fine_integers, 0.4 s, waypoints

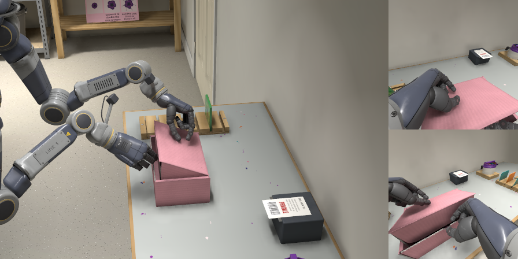R 481 -5 105, 48 47 -75, 70 -71 0, 6, tips 15 31 124, 15 62 125, 6 44 74, -10 40 66, -21 39 60. L 582 38 137, 1 -58 -82, -100 0 -2, 3, tips 16 -35 124, 15 -63 125, 7 -43 74, -10 -40 66, -22 -39 59. Base. Camera 426 -1377 1041, 11 84 -53, 99 -13 0
48116,-522,10494,-25047,-10288,-9575,635,1492,3135,12445,1539,6186,12480,639,4353,7432,-977,4040,6642,-2110,3898,5963,58239,3807,13686,18712,-18817,6098,327,1638,-3460,12369,1534,-6255,12523,660,-4320,7397,-986,-4044,6617,-2151,-3890,5926,0,0,0

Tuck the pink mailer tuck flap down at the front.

46702,-532,10694,-25040,-10299,-9613,1500,1493,2735,12445,1339,7188,12578,634,4341,7429,-988,4030,6598,-2085,3890,5967,57221,3743,13286,18675,-19060,6316,1892,1112,-1858,12578,1496,-6311,12530,577,-4350,7335,-995,-4015,6580,-2152,-3898,5939,39,-29,-1
